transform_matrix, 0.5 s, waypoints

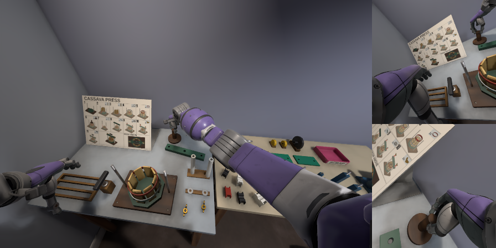R 694 -118 85, 0 0 -100, 99 11 0, 23, tips 15 27 124, 24 65 125, 6 64 126, -10 40 64. L 410 280 202, 0 0 -100, -100 0 0, 96, tips 15 24 116, 21 -118 116, 4 -118 118, -13 -119 114. Base. Camera 138 -25 606, 73 -22 -65, -29 -96 0
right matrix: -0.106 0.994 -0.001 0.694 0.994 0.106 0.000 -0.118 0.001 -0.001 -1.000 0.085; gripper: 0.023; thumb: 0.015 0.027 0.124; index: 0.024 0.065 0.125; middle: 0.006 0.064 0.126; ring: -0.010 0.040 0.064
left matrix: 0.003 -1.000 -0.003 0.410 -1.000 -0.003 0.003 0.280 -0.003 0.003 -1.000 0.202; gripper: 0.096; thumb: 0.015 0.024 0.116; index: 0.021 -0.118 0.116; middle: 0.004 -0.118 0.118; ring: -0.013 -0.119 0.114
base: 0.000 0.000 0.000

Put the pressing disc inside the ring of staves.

right matrix: -0.294 0.956 -0.001 0.638 0.956 0.294 0.001 -0.078 0.001 -0.001 -1.000 0.148; gripper: 0.008; thumb: 0.015 0.032 0.123; index: 0.024 0.062 0.125; middle: 0.006 0.060 0.124; ring: -0.010 0.041 0.062
left matrix: 0.003 -1.000 -0.003 0.410 -1.000 -0.003 0.003 0.281 -0.003 0.003 -1.000 0.202; thumb: 0.014 0.024 0.116; index: 0.021 -0.117 0.117
